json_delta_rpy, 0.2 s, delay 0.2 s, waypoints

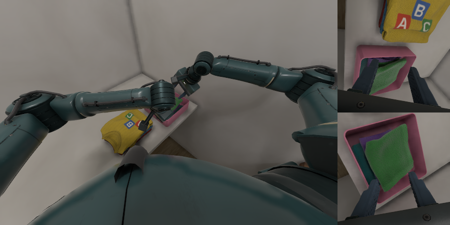R 526 -168 963, 41 28 -87, 76 41 50, 50. L 427 -33 964, 53 12 -84, 67 54 50, 51. Base. Head -14 50. Camera 104 -19 1332, 62 -16 -77, -24 -97 0

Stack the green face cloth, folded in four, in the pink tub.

{"right": {"position": {"x": 1.2, "y": 12.2, "z": 9.2}, "rotation": {"roll": -1.3, "pitch": 3.4, "yaw": -1.5}, "grip": 0.50}, "left": {"position": {"x": -12.9, "y": 41.2, "z": 9.0}, "rotation": {"roll": -0.6, "pitch": 3.8, "yaw": 0.0}, "grip": 0.50}, "base": {"forward": 0.0, "left": 0.1, "turn_left": 0.0}}
